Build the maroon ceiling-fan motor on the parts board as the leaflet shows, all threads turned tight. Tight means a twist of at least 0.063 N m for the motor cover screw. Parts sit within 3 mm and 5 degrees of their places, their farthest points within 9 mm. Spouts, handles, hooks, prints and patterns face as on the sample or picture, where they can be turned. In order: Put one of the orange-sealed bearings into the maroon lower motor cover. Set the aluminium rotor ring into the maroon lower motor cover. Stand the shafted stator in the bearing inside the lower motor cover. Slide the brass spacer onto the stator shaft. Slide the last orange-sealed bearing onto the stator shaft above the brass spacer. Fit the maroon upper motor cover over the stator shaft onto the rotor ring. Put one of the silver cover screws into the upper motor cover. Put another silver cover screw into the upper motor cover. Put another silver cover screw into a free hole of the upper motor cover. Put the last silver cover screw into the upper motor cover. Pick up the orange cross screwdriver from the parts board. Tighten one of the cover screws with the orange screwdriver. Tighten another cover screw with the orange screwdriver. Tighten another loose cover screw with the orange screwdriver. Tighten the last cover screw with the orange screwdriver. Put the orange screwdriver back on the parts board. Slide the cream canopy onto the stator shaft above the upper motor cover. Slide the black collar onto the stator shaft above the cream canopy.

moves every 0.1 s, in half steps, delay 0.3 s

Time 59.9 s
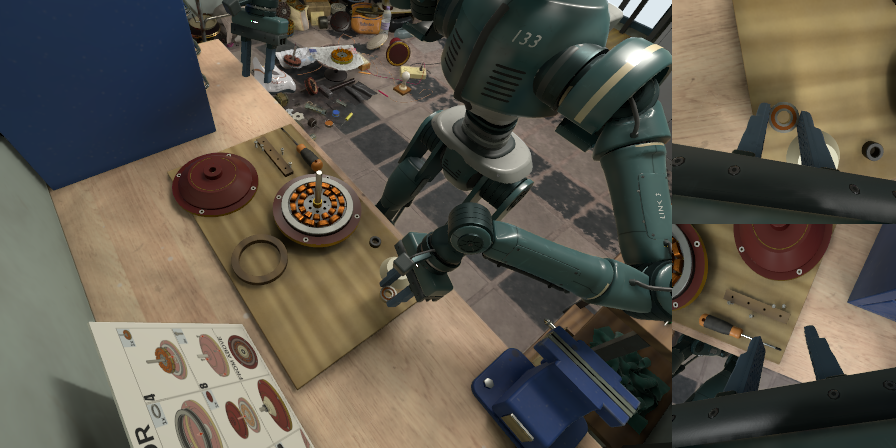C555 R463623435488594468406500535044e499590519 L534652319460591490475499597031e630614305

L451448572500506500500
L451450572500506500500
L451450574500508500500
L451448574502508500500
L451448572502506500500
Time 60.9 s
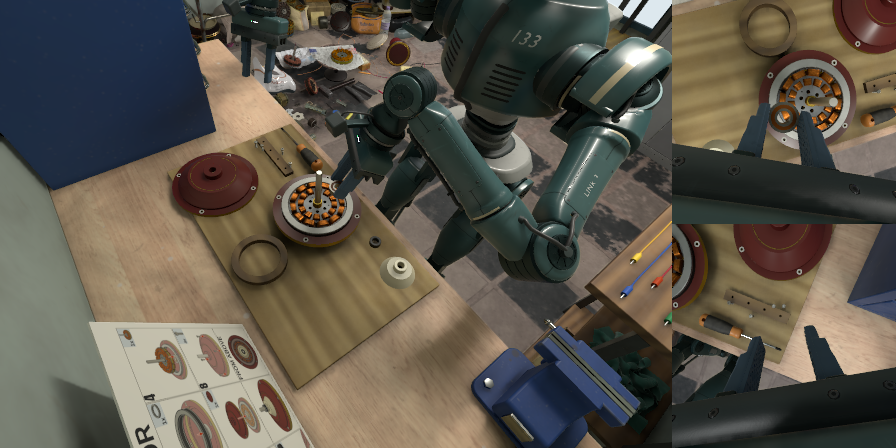C555 R463623434488594468406500535044e499590519 L507622359459591496489500599031e582607316

L488526515
L498522504500502502500
L500510500
hold
L500500500
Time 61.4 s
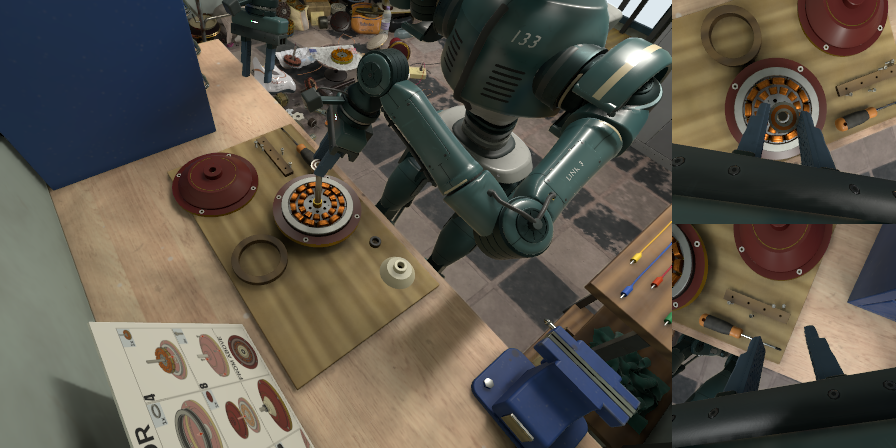C555 R463623434488594468406500535044e499589519 L500624370459591498494499600031e572603323

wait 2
L502506500
L502510502
L502510500
L500508500
L500508500
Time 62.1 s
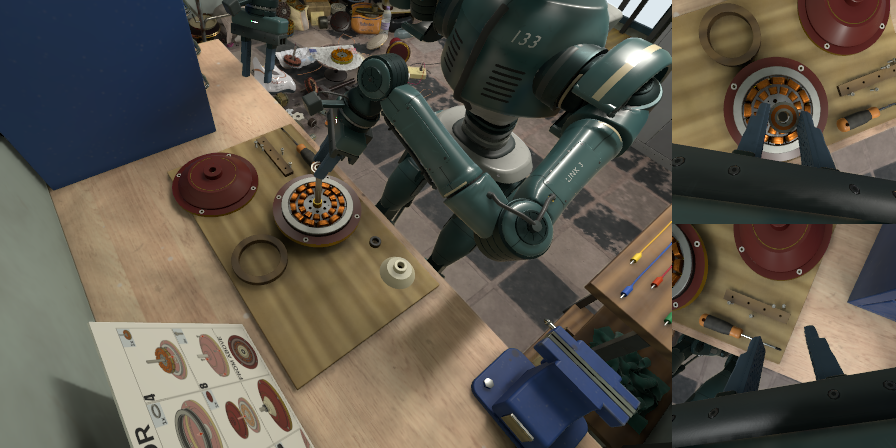C555 R463623435488594468406500535044e499589519 L500625370459591498495500600031e573604322

L500506500
L500504500
hold
hold
hold
